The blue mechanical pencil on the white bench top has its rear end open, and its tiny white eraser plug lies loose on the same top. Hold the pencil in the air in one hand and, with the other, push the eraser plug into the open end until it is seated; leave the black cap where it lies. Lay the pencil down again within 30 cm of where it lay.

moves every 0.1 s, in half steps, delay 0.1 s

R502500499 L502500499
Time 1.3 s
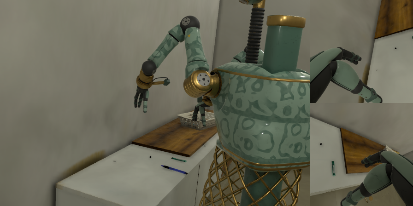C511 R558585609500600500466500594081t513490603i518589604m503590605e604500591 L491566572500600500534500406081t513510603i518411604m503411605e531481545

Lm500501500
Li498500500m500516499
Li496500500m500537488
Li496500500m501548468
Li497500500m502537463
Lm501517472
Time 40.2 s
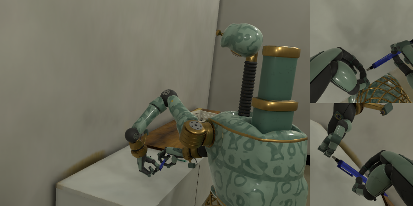C511 R518625571453584525421447531001t514529591i516547591m505538553e594586592 L513627553589546505546415475000t515466590i516458592m506464561e519552564

L503504505m500500498
L503500505
Li500502499
L502500501502500499500
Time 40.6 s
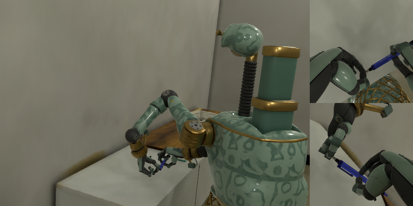C511 R518625571453584525421447531001t514529591i516547591m505538553e595586592 L514628554589546505546415475000t515467590i516458592m506464558e520553565

hold
Rt502506497
hold
Lt500499499
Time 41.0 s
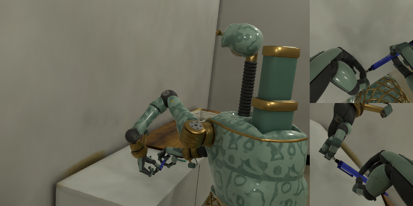C511 R518625571453584525421447531001t514529591i516547591m505538553e595586592 L514628554589546505546415474000t515467590i516458592m506464558e519553565

hold
L502498501
hold
L503500503
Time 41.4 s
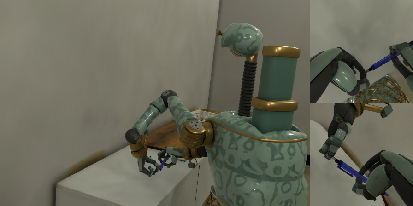C511 R518625571453584525421447531001t514529590i516547591m505538553e595586592 L514628554589546505546415474000t514467590i516458592m506464558e519553565

L503500503
L503498503
L503498503
L503498503
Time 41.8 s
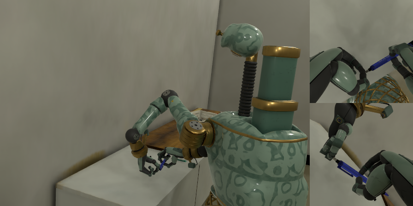C511 R518625572453584525421447531001t514529590i516547591m505538553e595586592 L514627555589546505546415474000t514467590i516458592m506464558e520552565

L505498505
hold
L503500505
hold
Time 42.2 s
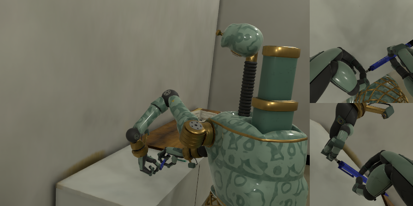C511 R518625572453584525421447531001t514529590i516547591m505538553e595586592 L514627555589546505546415474000t514467590i516458592m506464558e520552565

L503498503
L505498503
hold
hold
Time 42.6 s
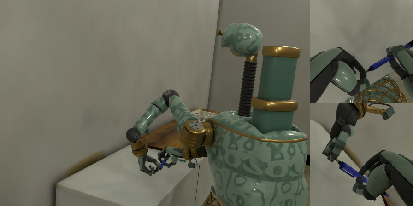C511 R518625572453584525421447531000t514529590i515547592m505538553e595586592 L514627556589546505546415474000t514467590i516458592m506464558e521552565

hold
Rt503508496i502492495
Ri502491495 L502500501
Rt504509497
L503500503
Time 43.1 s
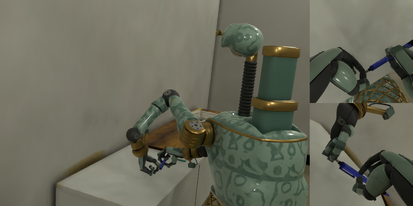C511 R518625572453584525421447531000t514530590i517547591m505538553e595586592 L514627556589546505546415474000t514467590i516458592m506464558e521552565

hold
L505498505
hold
hold
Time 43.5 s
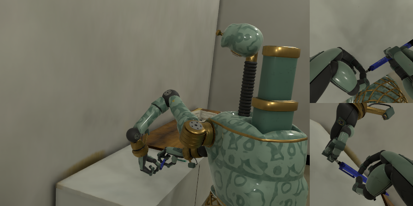C511 R518625572453584525421447531000t514530590i518547592m505538553e595586592 L515627556589546505546415474000t514467590i516458592m506464558e521552565

Rt503509496i500490494
hold
hold
L502500501t500498499
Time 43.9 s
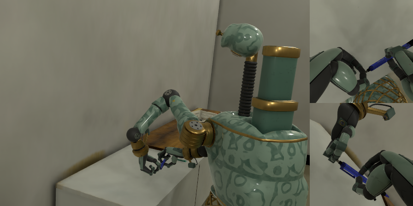C511 R518625572453584525421447531000t514530590i515547592m505538553e595586592 L515627557589546505546415474000t514467590i516458592m506464558e521552565

L503500503
hold
L503498503
L503498503
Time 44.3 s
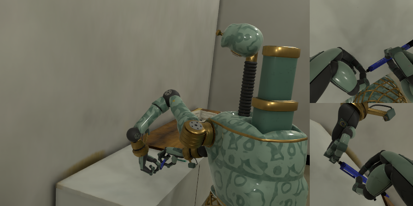C511 R518625572453584525421447531000t514530590i515547592m505538553e595586592 L515627557589546505546415474000t514467590i516458592m506464558e522552565

L505498505
hold
hold
L502500501
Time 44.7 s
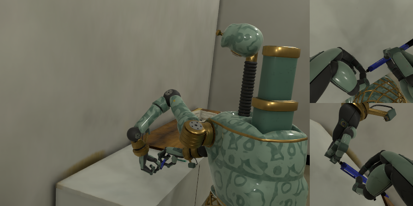C511 R518625572453584525421447531000t514530590i515547592m505538553e595586592 L515627557589546505546415474000t514467590i516458592m506464558e522552565

hold
Rt503508496i502491494
Rt503507497i502492495 L502500499
Rt503506497
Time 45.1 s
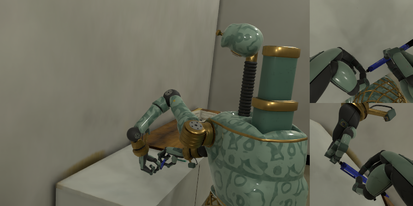C511 R518625572453584525421447531000t514530590i516547592m505538553e595586592 L515627557589546505546415474000t514467590i516458592m506464558e522552565

Rt503506498 L501500498
Rt503505498i500493495 L501500496
L501500496
Rt502505498i500493496 L500500494
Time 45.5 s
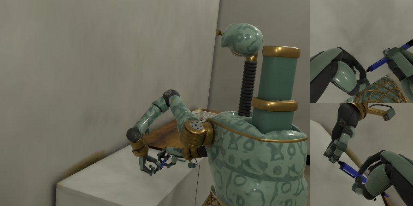C511 R518625572453584525421447531000t515529591i517547592m505538553e595586592 L515627557589546505546415474000t514467590i516458592m506464558e521552565

Ri501494496 L499502490
L501502487
L498502486
L498502484
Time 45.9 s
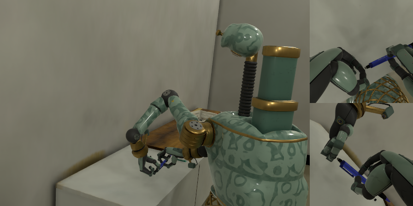C511 R518625571453584525421447531001t517529591i517546591m505538553e594586592 L514628555589546506546415474000t514467590i516458592m506464558e520552565

L499502490
hold
hold
R502502506497502497500 L499500498i501501499
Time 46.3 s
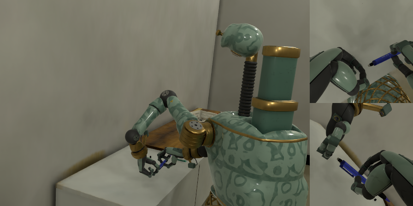C511 R518625571453584525421447531001t517529591i517546591m505538553e594586592 L514628553589546505546415474000t514467590i516458592m506464558e519553564

R500504515495504495500 L497500495t500502500i500496500m500500501
R499508529490508492500 L494498491t500510502i499487501m500500502
R499512542486512487500 L491496490t499515500i497482500m500500504
R497516552481514484500e508496508 L488496487t500514501m500500504
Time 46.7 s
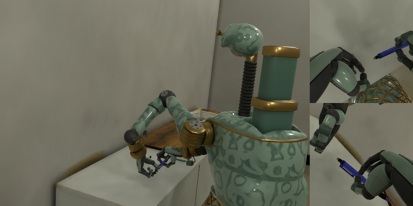C511 R517627575457587523420451536001t517529591i517546591m505538553e595585593 L513628552589546505546415474000t514469590i516453592m506464559e518553564

R497518559479516483500e508500506 L485496481t500508500
R496520561478518481500 L482492480t500503500
R496522563478518481500 L480488478
R498520563478518481500 L479486475
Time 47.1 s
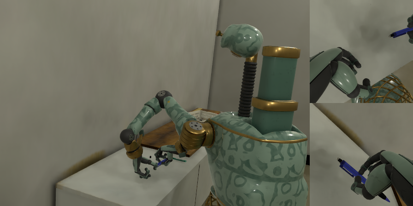C511 R517631587471595513420469551001t517529591i517546591m505538553e597583594 L509627549589546505546415474018t514482591i514439592m506464562e514553562

R497518561479518483500 L478486473
R498518554481516484500 L479486477
R498516546484512486500t499505498 L482488480
R500510533489508490500 L490490484
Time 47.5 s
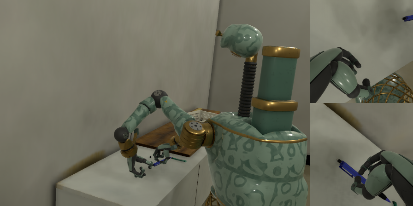C511 R516636601487599498425491566001t517529591i517546591m505538553e594581593 L504623543589546506546415474018t514482591i514439592m506464562e510553559

R501506520493506496500 L494494491
L499496496
R502500501500502500500
hold
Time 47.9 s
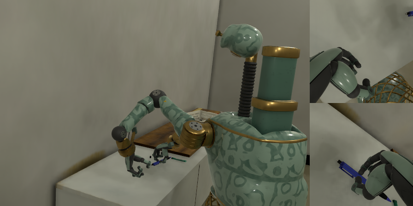C511 R516637605490599494427497569001t515529591i517546591m505538553e592582592 L502622541589546505546415474018t514482591i514439592m506464562e508552558

hold
R501504498
R501510498
R504516499
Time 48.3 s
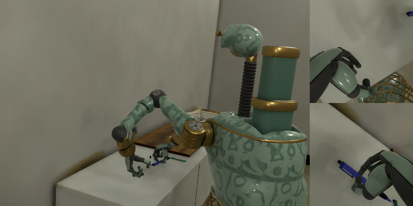C511 R516638605490599494428497569001t515529591i517546591m505538553e592582591 L502622541589546505546415474018t514482591i514439592m506464562e508552558

R504518499
R502514499
R501508498
hold
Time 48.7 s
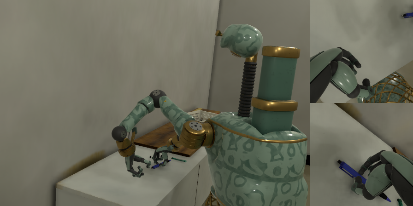C511 R516641605490599494428497569001t515529591i517546591m505538553e592584591 L502622541589546505546415474018t514482591i514439592m506464562e508552558

hold
hold
R504500499
Rt500504498i500496497
Rt500501499i500498499
